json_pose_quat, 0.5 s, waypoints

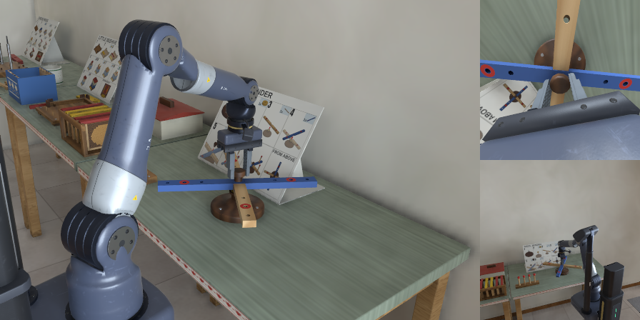R 518 51 114, 0 0 -100, -95 32 0, 36. Base. Camera -357 -704 625, 70 60 -38, 66 -75 3
{"arm": {"position": [0.518, 0.051, 0.114], "rotation": [0.001, 0.582, -0.813, -0.002], "gripper": 0.036}, "base": [0.000, 0.000, 0.000]}

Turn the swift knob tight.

{"arm": {"position": [0.518, 0.052, 0.114], "rotation": [0.003, 0.159, -0.987, -0.002], "gripper": 0.051}}
